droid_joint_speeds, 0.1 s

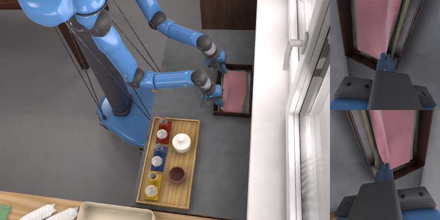R joints 6 7 101 3 -84 -95, 564 -255 40, 41 0 -91, 91 0 41, 2. L joints -34 20 83 -13 -83 -57, 565 -56 41, 41 -1 -91, -91 0 -41, 2. Torso joints 601. Base. Camera 645 -1162 1479, -20 50 -84, 98 16 -14

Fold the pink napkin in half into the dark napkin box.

[0.02, -0.01, 0.06, 0.01, -0.05, -0.01, 0.96, 0.00, -0.03, 0.08, 0.00, -0.06, -0.01, 0.96, 0.000, 0.000, 0.000, 0.00]
